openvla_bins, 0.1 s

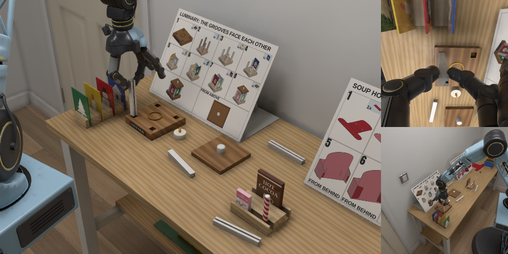R -181 -139 1487, 4 81 59, 76 -41 50, 10, tips 0 -20 175, 30 103 174, 0 14 177, -30 95 176. Camera 875, -1 -82 -57

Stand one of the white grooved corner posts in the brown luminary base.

128 130 129 129 129 127 0 128 128 128 128 128 128 128 128 128 128 128 128
